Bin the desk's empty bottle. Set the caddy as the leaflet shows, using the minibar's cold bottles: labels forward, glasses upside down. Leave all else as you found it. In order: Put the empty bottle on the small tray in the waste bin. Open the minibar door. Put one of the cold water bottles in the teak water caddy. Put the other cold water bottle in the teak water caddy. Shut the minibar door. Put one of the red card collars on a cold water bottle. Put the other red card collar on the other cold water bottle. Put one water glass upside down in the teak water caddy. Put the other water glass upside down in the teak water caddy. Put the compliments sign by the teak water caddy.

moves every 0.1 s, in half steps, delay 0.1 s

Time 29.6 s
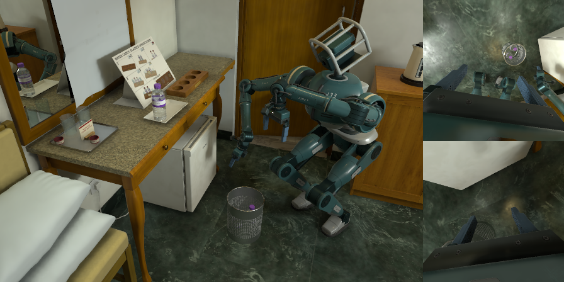C532 R536807686470595512558508581081e556700730 L571691572500600500447500585110e638647540

R432408472478576502500
R430408474478576502500e492470498
R430408474478576502500e490468495
R431408471478576502500
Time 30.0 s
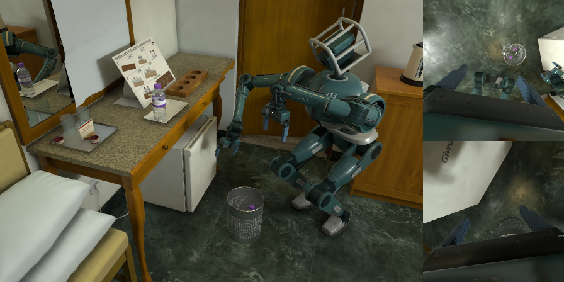C532 R522788680476596512591519537110e555693733 L571691572500600500447500585110e638647540

R433412470478574502500
R435418473481568503500
R439432482485556503500
R440456499489536502500
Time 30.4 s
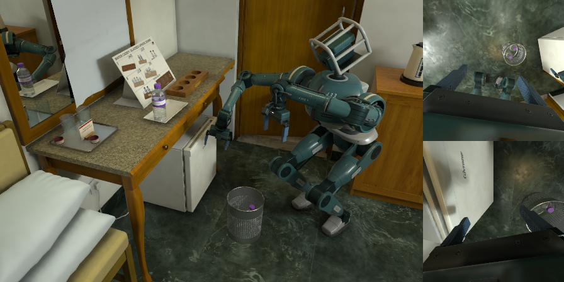C532 R508769674480598509596521482110e553688730 L571691572500600500447500585110e638647540

R441480512496516500500
R451496517498504501500
R464498514
R481500508
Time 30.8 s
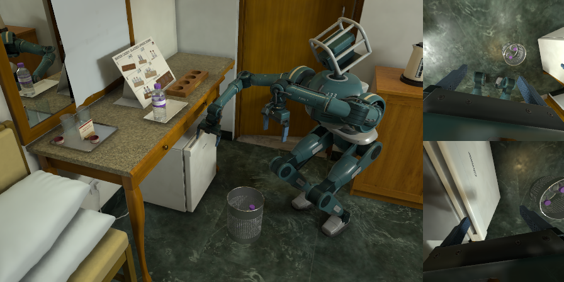C532 R496763675481598507591520465110e551688727 L571691572500600500447500585110e638647540

hold
hold
hold
hold
hold
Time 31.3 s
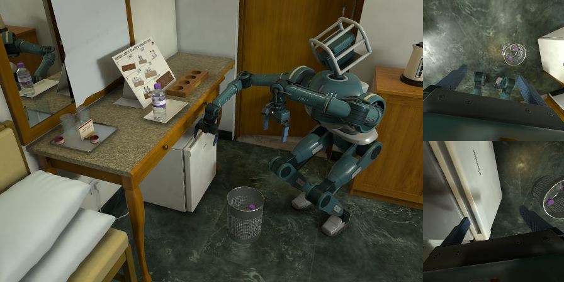C532 R493763676480598507591521465110e551688726 L571691572500600500447500585110e638647540

hold
R501510502
R501522502502500499500
R499530503
R498532504
R497530502
